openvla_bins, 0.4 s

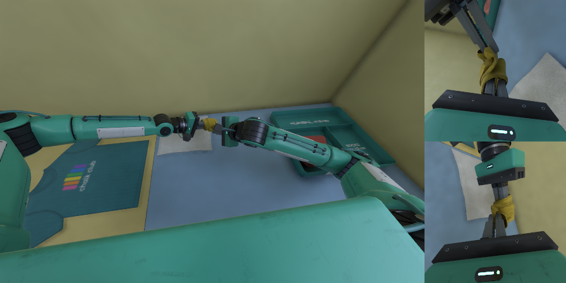R 15 -48 612, -55 -11 83, 0 -99 -13, 4. L -16 -77 660, 84 -7 54, -35 69 63, 4. Base. Head -8 52. Camera 585, 0 -61 -79

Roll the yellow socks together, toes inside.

125 130 134 128 129 127 45 128 128 128 128 128 128 1 128 128 128 128 128
